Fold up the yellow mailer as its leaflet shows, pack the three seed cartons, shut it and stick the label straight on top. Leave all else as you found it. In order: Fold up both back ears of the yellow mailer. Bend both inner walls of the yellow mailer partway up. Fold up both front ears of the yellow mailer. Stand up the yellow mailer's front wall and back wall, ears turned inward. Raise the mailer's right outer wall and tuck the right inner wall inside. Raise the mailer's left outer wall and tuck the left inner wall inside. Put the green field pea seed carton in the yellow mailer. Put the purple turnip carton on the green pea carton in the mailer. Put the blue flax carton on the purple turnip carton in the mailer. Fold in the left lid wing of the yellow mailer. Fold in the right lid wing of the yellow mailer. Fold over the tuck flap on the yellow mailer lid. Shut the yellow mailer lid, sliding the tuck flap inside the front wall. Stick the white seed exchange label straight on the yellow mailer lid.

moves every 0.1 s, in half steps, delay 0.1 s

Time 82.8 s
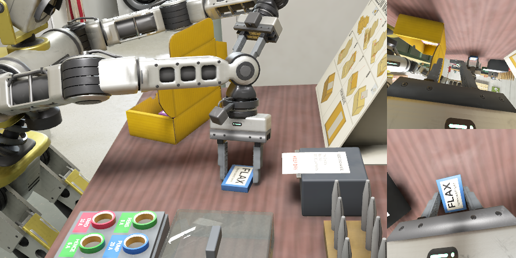C525 R511639480492597478406500534053e444582485 L520609573451558435580500440042e481590634

R500500500500500500497
hold
R500472500
R500422500
R485394506499494498500
R457404511500484500500e456430473
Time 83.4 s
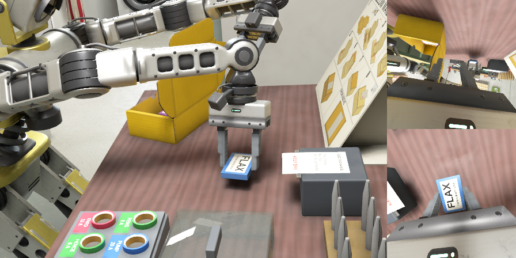C525 R510626481493597477405501532052e442576485 L520610574451558435580500440042e481590634

R429436514498476501500
R415470519500472500500
R406492523501470502500
R398498529501466502500
R389498538501462502500
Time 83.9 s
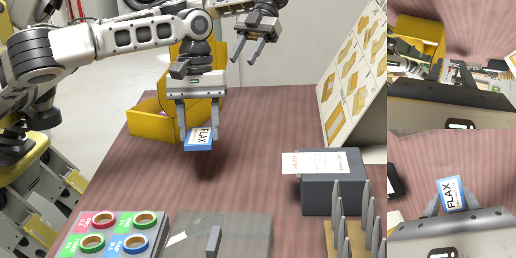C525 R488617486499597475400501506052e423564469 L520610573451558435580500440042e481590634

R386498550501460502500e423484454
R387500559501460502500e435486468
R393502567501462502500e446490477
R395502570501462502500e460492485
R400502577501460502500e472488495
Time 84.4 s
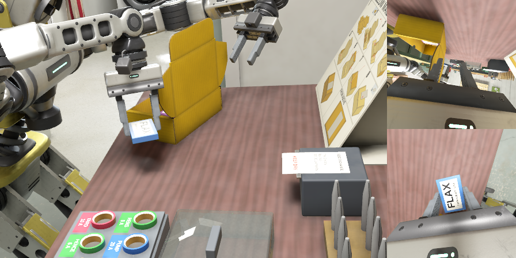C525 R459617501508597477404501471052e406561460 L520610573451558435580500440042e481590634

R411502586501460502500e490480510
R458502596501458502500e527470537
R511500608500456503500
R550502614501458502500
R566502613501460502500
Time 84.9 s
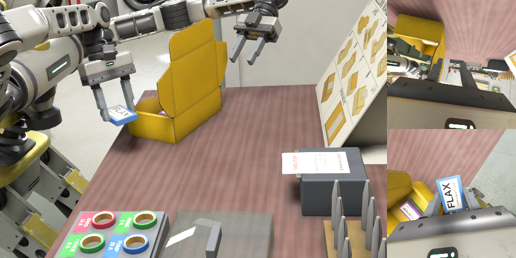C525 R452617527516597480422500437052e416554472 L520610574451558435580500440042e481590634

R571500609501460502500e577496587
R575500608503460500500e569502589
R582504601502468499500e565510587
R589510589502478499500e562520583
R574544562502488499500e554532565
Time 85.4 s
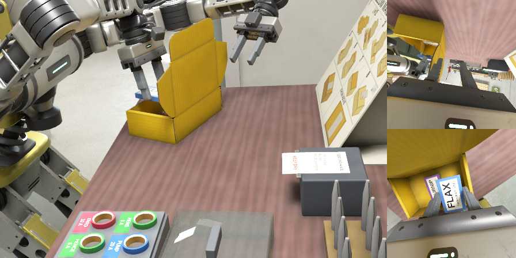C525 R472618554520597486445499417052e434555495 L520609573451558435580500440042e481590634

R551580537e544542540
R528578515e530536521
R511552505
R501524502
hold
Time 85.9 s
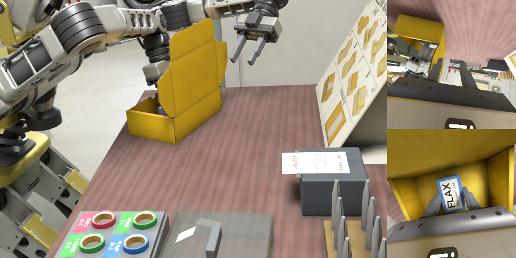C525 R479632558521597487446500416052e441562501 L520609573451558435580500440042e481590634

hold
hold
R500500500
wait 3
R500500500500500500512
hold
hold
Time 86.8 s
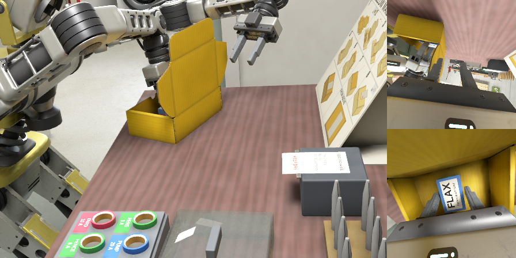C525 R479632558521597487446500416064e441562501 L520610573451558435580500440042e481590634

hold
R498488501
R490452507
R478422501506504501500
R460426475517516507500
R447448447531530512500
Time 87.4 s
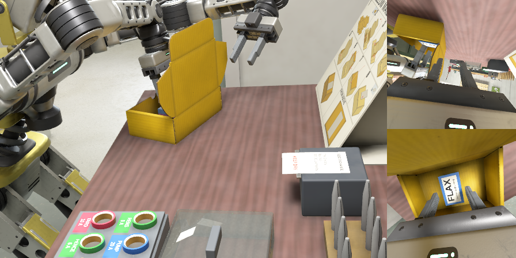C525 R476621559520597489444502417064e436558496 L520609574451558435580500440042e481590634

R441468432540538515500e440508378
R439478425543540516500
R437480422543540516500
R438480421544542517500
R440480423544542517500
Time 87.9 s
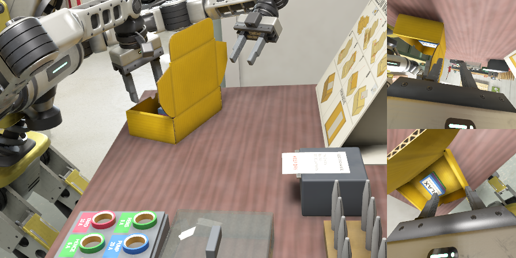C525 R460613540508597522419519445064e416565463 L520610573451558435580500440042e481590634

R448478424544542517500
R468472432544546517500e391560433
R495468442545552515500
R525464455545556512500
R546462465544558510500
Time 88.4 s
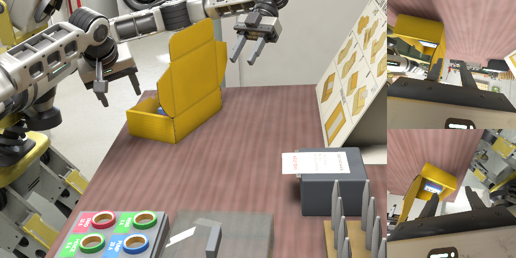C525 R452606522513582556402520494064e390581446 L520609573451558435580500440042e481590634

R557458466543560511500
R559460472541558510500
R562466487537552508500
R565476512529542506500
R565492549517524503500e544470513
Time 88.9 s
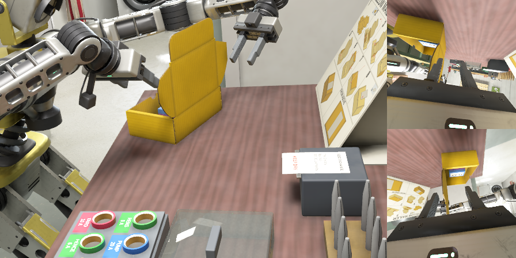C525 R468596516540560569412503548064e387585445 L520609573451558435580500440042e481590634

R560508577
R557514590
R550514580
R528508546
R508502514
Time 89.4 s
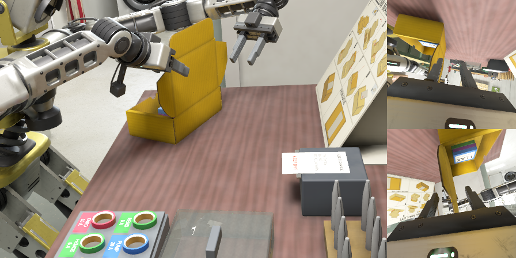C525 R482597535544557569416500553064e404576451 L520610574451558435580500440042e481590634

hold
R498500501
R498500501500500500460
R500500500500500500460
R500500500500500500460
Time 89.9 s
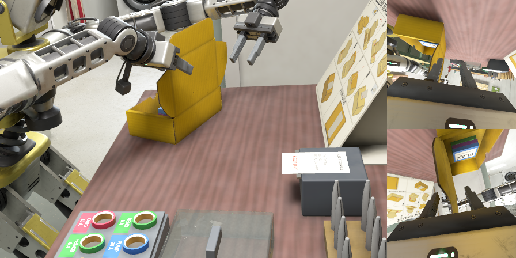C525 R483597535544557569416500554031e404576451 L520609573451558435580500440042e481590634

R500502500500500500476
hold
hold
L497500502
L482502513498500501500
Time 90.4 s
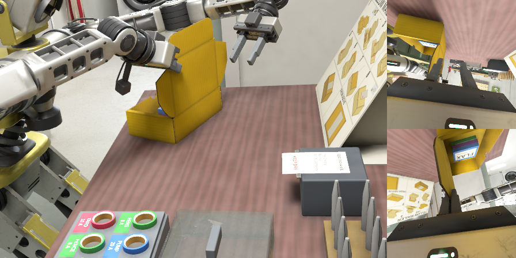C525 R483597535544557569416500554002e404576451 L520609574451558435580500440042e481590634

L468504521498498501500
L461508521
L457508511
L454506498
L453504487
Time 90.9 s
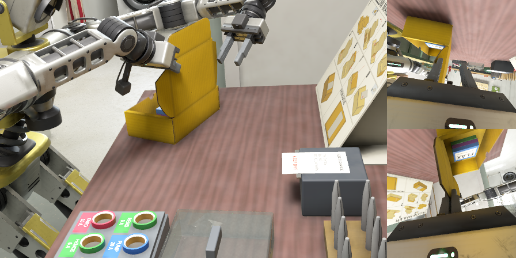C525 R482597536543557570415500552002e404577451 L510611577451557434580500440042e477593651

L455502478
L459502473
L468502466e498494504
L478498459
L489496454
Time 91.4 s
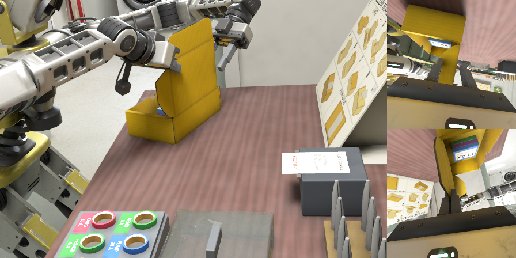C525 R482597535544557569416500554002e404576451 L501611570451557434580500440042e475593654

L497496458
L501498474
L500498490
hold
hold
hold
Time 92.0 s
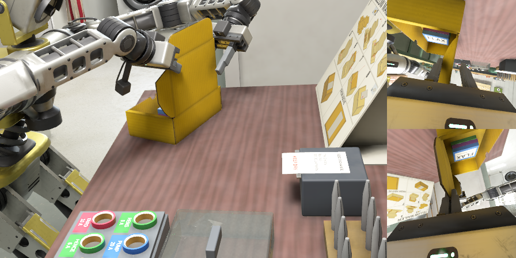C525 R483597535544557569416500554002e404576451 L500610564451557434580500440042e477592650

L500500500500500500460
L500500500500500500460
L502500499500498500470
hold
hold
hold
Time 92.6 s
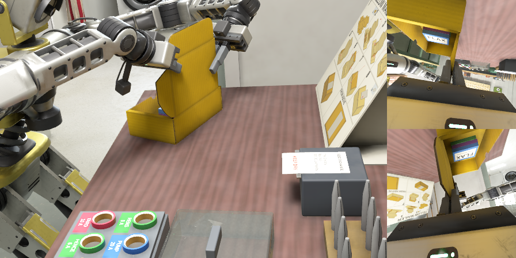C525 R483597535544557569416500554002e404576451 L500610564451557434580500440006e477592650

hold
hold
R500500500498500501540
hold
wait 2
R493498490
